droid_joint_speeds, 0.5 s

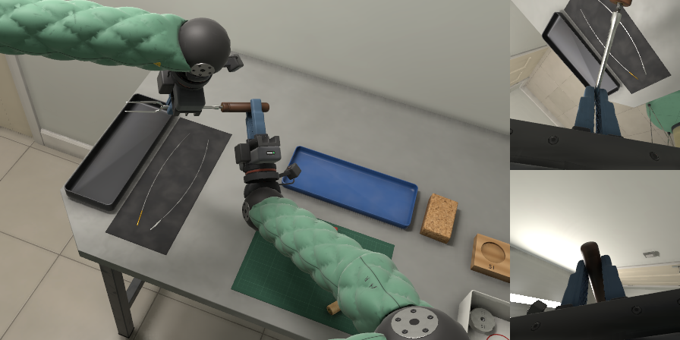R joints -52 117 24 109 111 65 89, 835 -466 252, 83 29 48, 37 37 -85, 18. L joints 119 -13 -108 68 -73 94 8, 763 -321 290, 24 31 -92, -87 -34 -35, 5. Torso joints 561. Camera 55 -527 1018, 63 3 -78, 16 -98 9

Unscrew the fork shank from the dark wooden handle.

[0.01, -0.01, 0.00, 0.00, -0.01, 0.00, 0.00, 1.00, -0.54, 0.08, 0.50, -0.64, 0.94, 0.40, -0.12, 1.00, 0.000]
